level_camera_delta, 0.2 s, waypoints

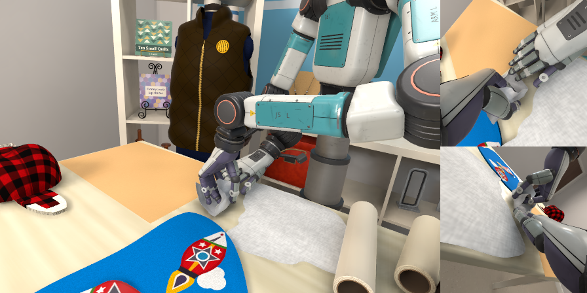R 93 372 669, -19 98 -2, -80 -17 -58, 26, tips 55 104 75, 27 140 92, 5 150 97, -18 142 92, -39 120 81. L 43 319 556, 34 91 -26, 69 -42 -58, 0, tips 15 -41 121, 21 -57 122, 4 -55 123, -12 -51 120, -28 -75 108. Camera 1122, 2 32 95, 100 -6 0

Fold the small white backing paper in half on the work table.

R501503501502500498485t500500500i500500500m501492509r500500500l500500500 L498498501509498511503t500504500i500498501m500496499r500494500l500507501
